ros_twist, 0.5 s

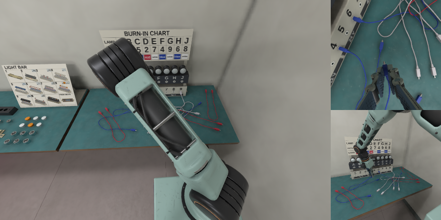R 559 254 117, 17 -27 -95, -81 -58 1, 11. Camera -3 130 708, 64 -4 -77, -6 -100 0

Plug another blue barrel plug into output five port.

twist: {linear: {x: 0.091, y: -0.077, z: -0.030}, angular: {x: -0.02, y: -0.17, z: 1.11}}
gripper: {position: 0.006}
